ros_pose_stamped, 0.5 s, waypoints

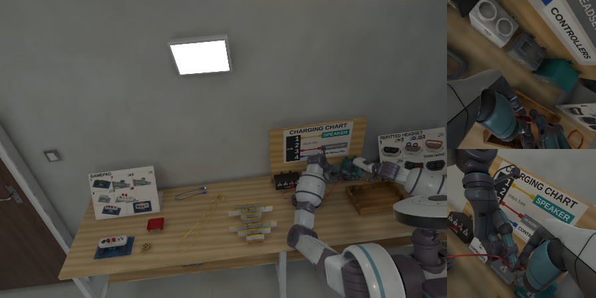R 867 -113 983, 41 19 -89, 83 32 45, 8, tips 22 38 153, 24 78 155, 9 54 86. L 866 -87 973, -17 -95 -26, -41 -17 90, 0, tips 18 -44 153, 25 -70 155, 9 -56 79. Base. Camera -443 583 2186, 82 2 -57, -6 -99 -12
right_pose: {position: {x: 0.8675, y: -0.1133, z: 0.9832}, orientation: {x: 0.548, y: 0.803, z: 0.199, w: 0.122}}
right_gripper: {position: 0.0078}
right_thumb: {thumb_x: 0.0216, thumb_y: 0.0379, thumb_z: 0.1530}
right_index: {index_x: 0.0237, index_y: 0.0783, index_z: 0.1546}
right_middle: {middle_x: 0.0089, middle_y: 0.0541, middle_z: 0.0862}
left_pose: {position: {x: 0.8665, y: -0.0868, z: 0.9730}, orientation: {x: 0.764, y: -0.221, z: 0.061, w: 0.603}}
left_gripper: {position: 0.0000}
left_thumb: {thumb_x: 0.0184, thumb_y: -0.0443, thumb_z: 0.1526}
left_index: {index_x: 0.0246, index_y: -0.0704, index_z: 0.1554}
left_middle: {middle_x: 0.0087, middle_y: -0.0559, middle_z: 0.0791}
base: {forward: 0.0000, left: 0.0000, turn_left: 0.000}

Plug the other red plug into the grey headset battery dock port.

right_pose: {position: {x: 0.8698, y: -0.1512, z: 1.0104}, orientation: {x: 0.548, y: 0.803, z: 0.199, w: 0.122}}
right_thumb: {thumb_x: 0.0220, thumb_y: 0.0373, thumb_z: 0.1530}
right_index: {index_x: 0.0241, index_y: 0.0776, index_z: 0.1546}
right_middle: {middle_x: 0.0089, middle_y: 0.0549, middle_z: 0.0917}
left_thumb: {thumb_x: 0.0235, thumb_y: -0.0656, thumb_z: 0.1451}
left_index: {index_x: 0.0282, index_y: -0.0459, index_z: 0.1455}
left_middle: {middle_x: 0.0087, middle_y: -0.0559, middle_z: 0.0789}
base: {forward: 0.0001, left: 0.0002, turn_left: 0.000}
